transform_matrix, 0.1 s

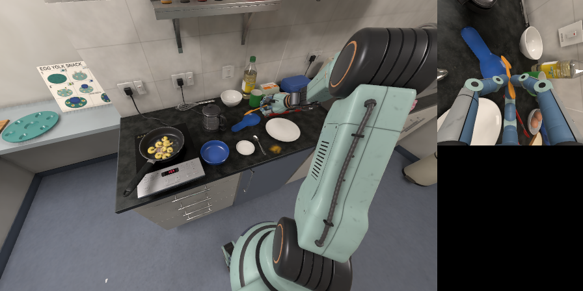R 566 -261 162, 73 24 -64, 57 -72 39, 4, tips 0 -11 145, 7 4 145, -9 5 145. Base. Head -20 52. Camera 40 184 646, 58 -21 -78, -34 -94 0
matrix: 0.371 0.572 0.732 0.566 0.649 -0.723 0.236 -0.261 0.664 0.388 -0.640 0.162; gripper: 0.004; thumb: 0.000 -0.011 0.145; index: 0.007 0.004 0.145; middle: -0.009 0.005 0.145
base: 0.000 0.000 0.000
head: -0.351 0.901

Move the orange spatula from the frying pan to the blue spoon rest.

matrix: 0.374 0.568 0.734 0.565 0.648 -0.726 0.231 -0.262 0.664 0.389 -0.639 0.160; gripper: 0.000; thumb: 0.000 -0.004 0.142; index: -0.002 -0.001 0.139; middle: 0.000 0.000 0.140
